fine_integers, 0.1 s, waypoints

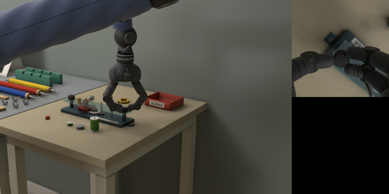R 712 -240 51, 0 1 -100, -74 67 1, 16, tips 0 -21 158, 15 18 159, -15 17 159. Base. Camera -244 -1187 506, 72 64 -29, 67 -74 2
71169,-24007,5060,-12724,28713,112,1611,0,-2104,15819,1517,1779,15942,-1517,1736,15934,0,0,0

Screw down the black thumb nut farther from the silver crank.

71053,-23878,5070,-13495,28389,42,1595,0,-2061,15813,1517,1933,15934,-1517,1882,15922,-5,6,-2
